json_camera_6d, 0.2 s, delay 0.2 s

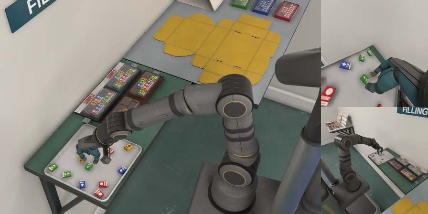R -215 159 1224, -1 69 72, -94 -26 23, 12, tips 13 22 105, 13 57 105, 6 37 62. Base. Camera 1829, 1 -69 -72
{"arm": {"position": [-0.215, 0.159, 1.224], "rotation": [-0.346, 0.677, -0.650, -0.938, -0.256, 0.233], "gripper": 0.012, "thumb": [0.013, 0.022, 0.105], "index": [0.013, 0.057, 0.105], "middle": [0.006, 0.037, 0.062]}, "base": [0.000, 0.000, 0.000]}

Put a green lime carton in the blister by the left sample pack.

{"arm": {"position": [-0.219, 0.167, 1.222], "rotation": [-0.409, 0.656, -0.634, -0.912, -0.301, 0.278], "gripper": 0.012, "thumb": [0.013, 0.022, 0.105], "index": [0.013, 0.057, 0.105], "middle": [0.006, 0.036, 0.061]}, "base": [0.000, 0.000, 0.000]}
